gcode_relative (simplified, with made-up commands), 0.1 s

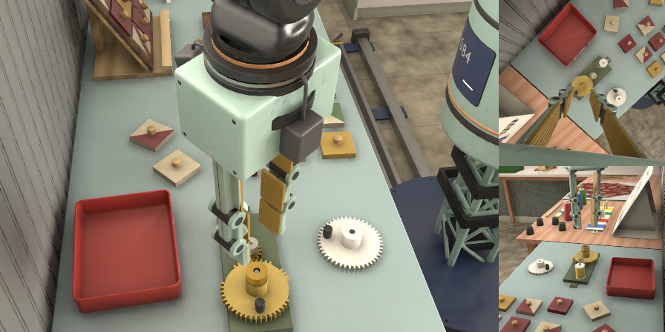R 589 430 156, -1 -8 -100, -79 -61 5, 44. Camera 650 848 673, -9 -70 -70, -99 12 1

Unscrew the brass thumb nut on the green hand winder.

G91 G1 X0.0 Y0.0 Z-7.1 A1.2 B0.0 C-8.6 S43.7
